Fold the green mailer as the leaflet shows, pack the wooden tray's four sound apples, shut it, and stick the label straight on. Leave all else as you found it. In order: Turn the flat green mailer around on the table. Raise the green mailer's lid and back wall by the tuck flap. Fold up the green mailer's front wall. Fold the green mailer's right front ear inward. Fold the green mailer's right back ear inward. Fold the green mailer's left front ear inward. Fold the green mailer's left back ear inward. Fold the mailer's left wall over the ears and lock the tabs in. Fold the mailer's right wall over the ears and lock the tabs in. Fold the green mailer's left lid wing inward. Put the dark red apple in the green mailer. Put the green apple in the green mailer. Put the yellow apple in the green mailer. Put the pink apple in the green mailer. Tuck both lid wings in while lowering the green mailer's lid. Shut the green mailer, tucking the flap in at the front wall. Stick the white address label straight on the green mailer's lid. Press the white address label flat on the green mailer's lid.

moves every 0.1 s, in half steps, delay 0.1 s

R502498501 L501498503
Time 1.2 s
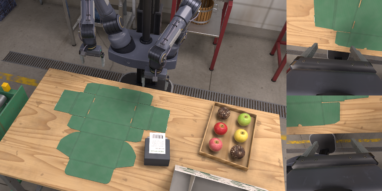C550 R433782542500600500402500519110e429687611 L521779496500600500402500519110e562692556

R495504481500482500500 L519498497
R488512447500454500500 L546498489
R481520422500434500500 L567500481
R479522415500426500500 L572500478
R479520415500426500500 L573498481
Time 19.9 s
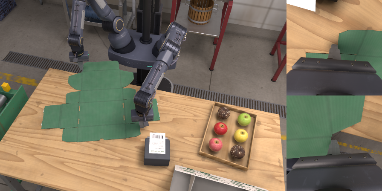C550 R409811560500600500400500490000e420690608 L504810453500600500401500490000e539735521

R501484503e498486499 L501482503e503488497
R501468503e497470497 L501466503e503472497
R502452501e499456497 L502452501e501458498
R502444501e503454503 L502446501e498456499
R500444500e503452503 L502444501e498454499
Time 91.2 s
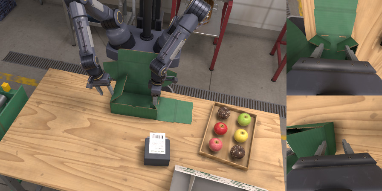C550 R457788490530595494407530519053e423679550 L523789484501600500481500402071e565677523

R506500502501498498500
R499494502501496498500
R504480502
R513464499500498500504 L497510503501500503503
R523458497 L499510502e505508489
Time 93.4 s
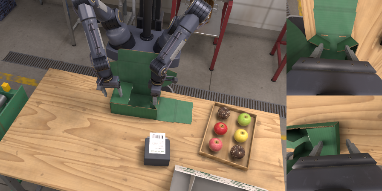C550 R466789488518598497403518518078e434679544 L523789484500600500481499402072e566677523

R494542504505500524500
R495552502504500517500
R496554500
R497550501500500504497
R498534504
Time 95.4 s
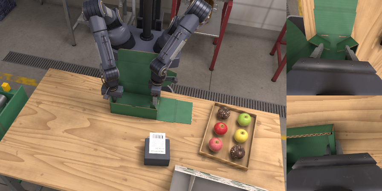C550 R464805489500600500402500518009e446685534 L523789484500600500480500402072e566677523

hold
hold
hold
R500504500498500499505
R500512500
R500520500
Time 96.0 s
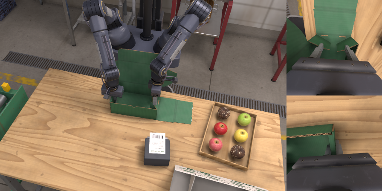C550 R464806489500600500402500518009e446685533 L523789484500600500481500402072e566677523

R500526500
R501530503
R501530503
R500526504
R500528504
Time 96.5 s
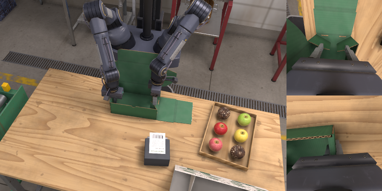C550 R464808488500600499402500517010e447687532 L523789484500600499481499402072e566677522

hold
hold
hold
hold
R501526503500500500490 L512508503
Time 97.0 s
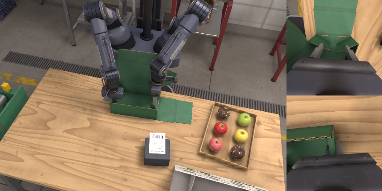C550 R464809488500600500402500517009e447687532 L523789484500600499481499402072e566677522

L521508502
L532508502
L536504502501502498496
L545488502501508498500
L550474495501518498470
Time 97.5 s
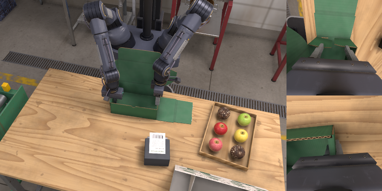C550 R464809488500600500402500518009e447687532 L528788484500600500480500402073e570676525

L553472481498542499500
L558484475500564500460
L564496473500576500470
L564500471500576500469
L568508472500578500500
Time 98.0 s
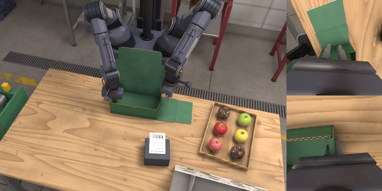C550 R464809488499600500402500517009e447687532 L543784479500600500438500422009e581677528

L571516476500574500500e549524497
L577528476500572500500
L582536476500572500500
L583540479500572500500
L583542479498570499500
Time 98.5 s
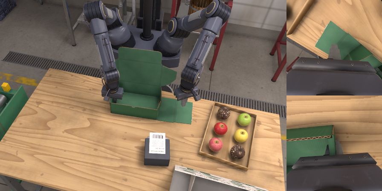C550 R464809488499600500402500517009e447687532 L563791472500600500403500475000e593685526

L573548481498562499500
L558554486498550499500
L534558493500530500500
L514558497e514538478
L500536500e506524485
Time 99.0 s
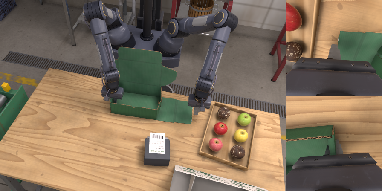C550 R464809488499600500402500517009e447687532 L578804468499600500402499518000e601695522

hold
hold
L498498499
L498500499
L496510500
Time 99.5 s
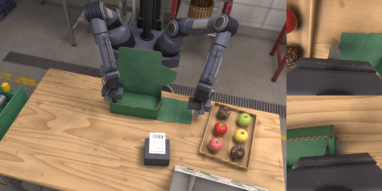C550 R464809488499600500402500517009e447687532 L578807468500600500402500518000e601696521

L491518501
L490518502
L490510502
L488504503
L481502503
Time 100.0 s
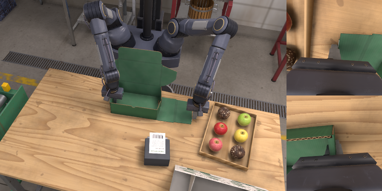C550 R464809488499600500402500517009e447687532 L576810469500600500402500517000e600697519

L484496502
L486488503
L484472502
L481458503
L474450504
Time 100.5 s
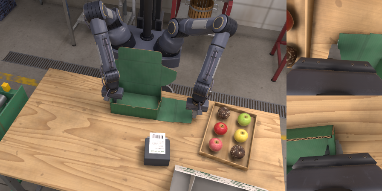C550 R464809488499600500402500517009e447687532 L575806469501600500401501517000e599694521

L470448505
L463450506
L460456507
L465470507
L477486503
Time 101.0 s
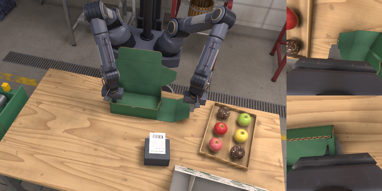C550 R464809488499600500402500517009e447687532 L569794470501600500401501517000e596688525

L505500498
L533512494e523514503
L547538492e528528495
L542558494e523536482
L523572497e512540472
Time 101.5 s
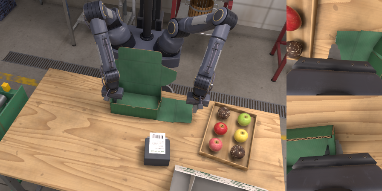C550 R464809488499600499402500517009e447687532 L575799469500600500402500518000e599690525

L505568498e505538472
L496542500
L497516501
hold
hold
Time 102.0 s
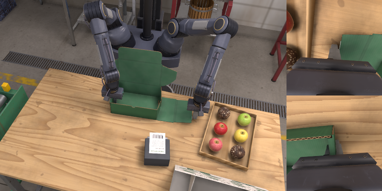C550 R464809488499600499402500517009e447687532 L577810468499600500402499518000e601697520

hold
hold
L498498499
L496498498
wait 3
L490500502
L483502504500500504500
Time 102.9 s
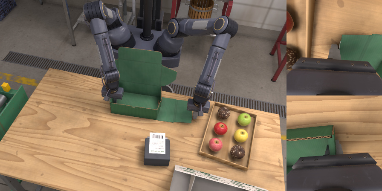C550 R464809488499600499402500517009e447687532 L577810468500600500402500518000e600697519

L481490505505500528500
L481476505510500559500
L474462506514500575500
L465452505513500577500e585578540
L454448506512500575500
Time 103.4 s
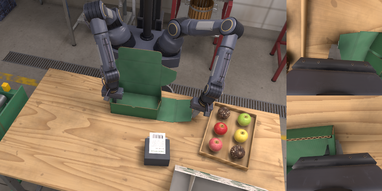C550 R464809488499600499402500517009e447687532 L572804469461592507409460515000e616708527

L447450508510500569500
L446456510508500549500
L449468509504500526500
L456502507501502509500
L465538507
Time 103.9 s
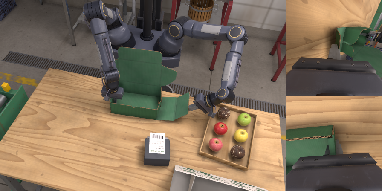C550 R464809488499600499402500517009e447687532 L561794471428568513433426512000e622718529

L469560506500500500500
L474560506500500496500
L479548504499500493500
L484532502499500491500
L490516502499500493500
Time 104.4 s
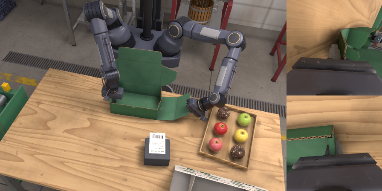C550 R464809488499600499402500517009e447687532 L554807472429569513432428512000e621724525

L493504501499500493500
L488490502499500497500
L483474504501500503500
L469464506
L453460508500500504500
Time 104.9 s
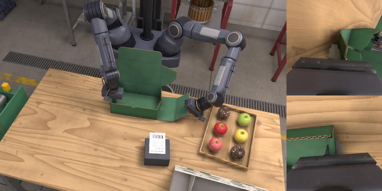C550 R464809488499600499402500517009e447687532 L554806472431571512430430513000e620722525

L441456512
L431456514502502505512e489480495
L430464516502502501500e486482492
L433472515502502496526
L442478514501502487500
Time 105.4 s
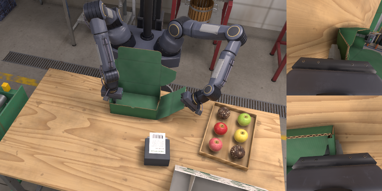C550 R464809488499600499402500517009e446687532 L544793473430570511431429512000e618712526

L453478513500504480535
L469464506496502472500
L474454506494502467520
L469448506494500463500
L463454506494500463511
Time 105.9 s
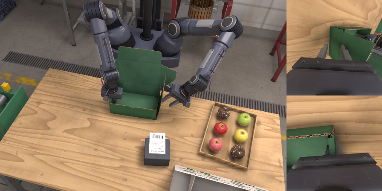C550 R464809488499600499402500518009e446687532 L535786475444582510419443515051e608699525

L460476507494500463500
L460502507494500467505
L465522507496500479500
L474532506
L485526505
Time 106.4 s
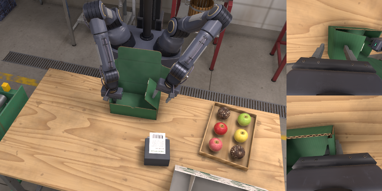C550 R464809488499600499402500518009e447687532 L526782477470595505406470516066e590687521

hold
L499504502
hold
L500504500501502498504
L496512498499502493500
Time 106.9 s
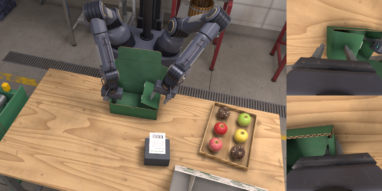C550 R464809488499600499402500518009e447687532 L524785477470595505406469516066e590688520

L493522497498502484508
L495526496495502476500
L502528496495500472511
L504530500495500472500
L507534499495500472500
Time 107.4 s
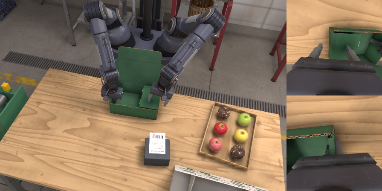C550 R464809488499600499402500518009e447687532 L524790477486599503403486518078e579687516

L506542500496500479500e462514477
L504550500498500484500
L504556502
L502550501499500497497
L502538501
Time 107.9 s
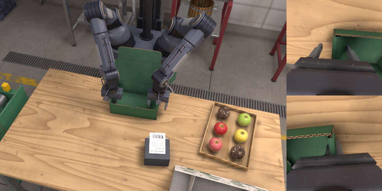C550 R464809488499600499402500518009e447687532 L525800477500600501402499518078e572690511

L500522500
L500510500
hold
hold
L502500501500500500477
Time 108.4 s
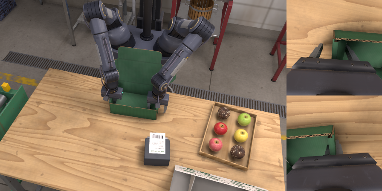C550 R464809488499600499402500518009e447687532 L525806477500600500402500518075e571693509

hold
hold
hold
L500498500498500499475
hold
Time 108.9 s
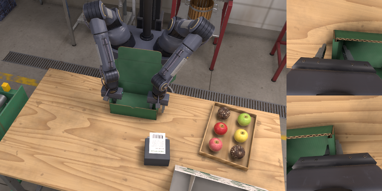C550 R464809488499600499402500518009e447687532 L525806477499600500402499518047e571693509

L504498500501500498468
L509496499
L507496499499500497490
L502496501499502497490
L497496501499502497491
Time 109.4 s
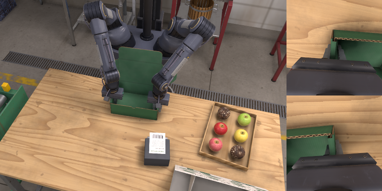C550 R465809488500600499402500518009e447687532 L525805476499600500402499518017e571693510

L497498501499500497483
L497498501
hold
hold
hold
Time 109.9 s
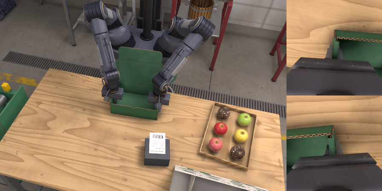C550 R465809488499600499402500518009e447687532 L526805476501600500402501518009e571692510

hold
L490506502499502502505
L490514502
L490522502
L490530502
L492534503
L491530505
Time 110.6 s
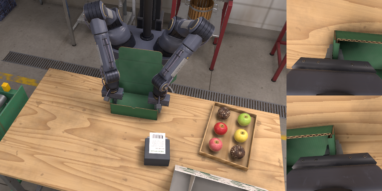C550 R465809488499600499402500518009e447687532 L526808476500600499402500518009e570694508

L491526505
L491526505
L491526505
hold
hold
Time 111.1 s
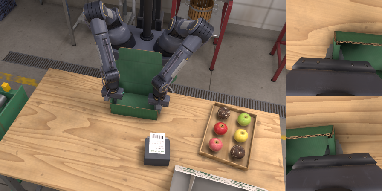C550 R465809488499600499402500518009e447688531 L526808476500600499402501518009e570694508

hold
R499512508501500498513 L491526505502502501490
R499500508501500498518
R499498508
hold
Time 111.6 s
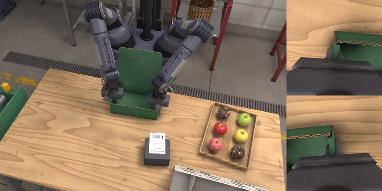C550 R465808488500600499402500518009e446687532 L526809476500600499402501518009e570694508

hold
hold
hold
R499494502
R499462502
R500424500
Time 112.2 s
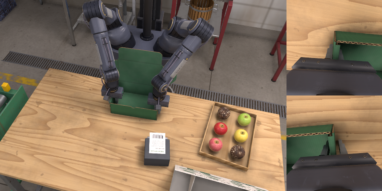C550 R465806489500600500402500518027e446685534 L526809476501600499402501518009e570694508

R500402500e483452551
R499404502503502499503e479458550
R489418511508512491500
R478438521515524480507
R467464532521538470500
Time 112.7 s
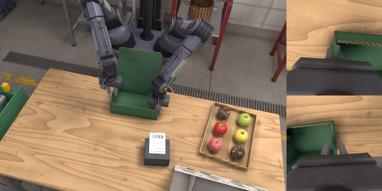C550 R464785490504600503403504523033e441677544 L526809476501600499402501518009e570694508

R461484540525548461504
R455496544529554456500
R456496542530552454505
R455494540530554454500
R455494540530554454504
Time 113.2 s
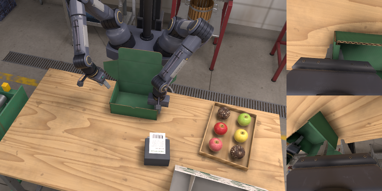C550 R452781501547587515431525568043e421679552 L526809476500600499402501518009e570694508

R455494540529554456500
R457492540529552456506
R470490550529550458500
R486490564529550458505
R506488578525548461500
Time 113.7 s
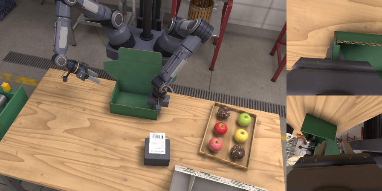C550 R444779513581559503481521596058e407684560 L526809476500600499402501518009e570694508

R523486590525544463506
R535484591524540464500
R543486577520534469500
R556492543515524480500
R561498509508510492500
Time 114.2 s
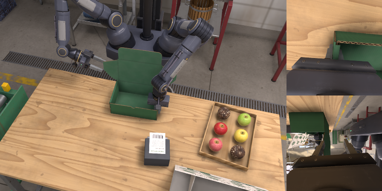C550 R453775533592535482518504598064e403682571 L526809476501600499402501518009e570694508

R544498493
R517500496500500500500
hold
hold
hold
hold
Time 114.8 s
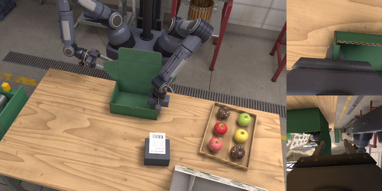C550 R459775532592535482519503598064e403682570 L526809476501600499402501518009e570694508

hold
R499502497
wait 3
R495498485
R494498469501498498500
R494498458
